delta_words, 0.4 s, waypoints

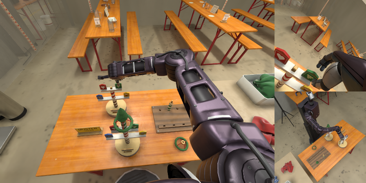R -112 492 488, -2 100 5, -2 -5 100, 29, tips 13 19 104, 20 61 105, 5 60 106, -8 34 54, -19 34 47. Base. Head -20 50. Camera 797, 0 77 64, 100 0 0

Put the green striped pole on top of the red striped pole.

R right 87 down 1 near 4 ccw 1 open 12t500494500i500505500m500505500r500500502l501499503 B500500500 E500500
